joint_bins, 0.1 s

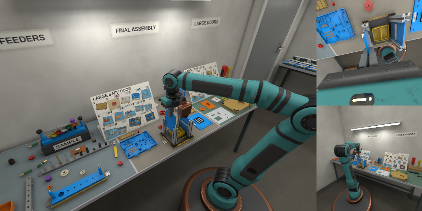R joints -12 -19 114 0 85 -154, 452 83 214, 0 0 -100, -24 -97 0, 4. Base. Camera 13 672 771, 56 -61 -56, -73 -68 1

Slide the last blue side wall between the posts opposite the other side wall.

128 128 133 128 123 128 0 128 128 128
